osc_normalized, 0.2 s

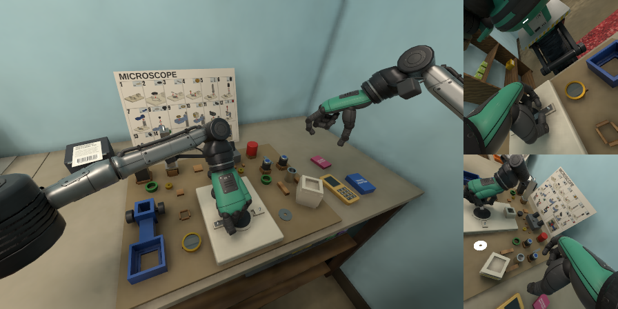R 526 -391 190, -1 -1 -100, 67 74 -1, 43, tips 15 4 125, 15 81 114, 6 44 74, -10 41 66, -21 39 60. L 419 -86 42, 0 -2 -100, 98 17 0, 6, tips 17 -31 107, 18 -60 108, 6 -45 64, -10 -43 56, -22 -41 51. Base. Head -14 26. Camera 184 -23 438, 76 -22 -61, -24 -97 5

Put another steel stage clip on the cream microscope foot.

[0.116, 0.054, -0.066, -0.004, -0.005, -0.326, 0.26, 0.001, 0.029, -0.041, 0.003, -0.048, 0.004, 0.000, 0.000, 0.000, 0.000, 0.000, 0.000, 0.000, 0.000, 0.000, 0.002, 0.063, 0.104, -0.011, 0.005, 0.178, 0.78, 0.000, -0.006, 0.000, 0.000, 0.000, 0.000, 0.000, -0.004, 0.019, 0.000, 0.002, 0.016, -0.001, 0.002, 0.020, 0.000, 0.000, 0.000, 0.000, 0.000]
